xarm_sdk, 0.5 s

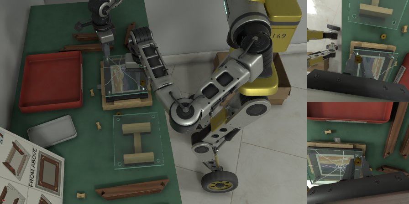R 548 -1 962, 1 0 -100, 40 -92 0, 19. L 398 160 964, 0 0 -100, 100 2 0, 19. Base. Camera 359 918 1834, 0 -61 -80, -100 0 0
right.set_servo_cartesian([547.5, -0.6, 961.6, 179.8, -0.3, 23.7])
right.set_gripper_position(146)
left.set_servo_cartesian([398.2, 160.3, 964.2, 179.8, 0.1, 91.0])
left.set_gripper_position(148)
base.move(0.0, 0.0, 0.0)

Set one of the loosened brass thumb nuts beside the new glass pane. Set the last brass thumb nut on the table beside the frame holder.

right.set_servo_cartesian([545.4, -26.4, 966.5, 179.9, -0.1, -5.2])
right.set_gripper_position(0)
left.set_servo_cartesian([400.5, 190.5, 963.7, 179.7, 0.1, 47.5])
left.set_gripper_position(0)
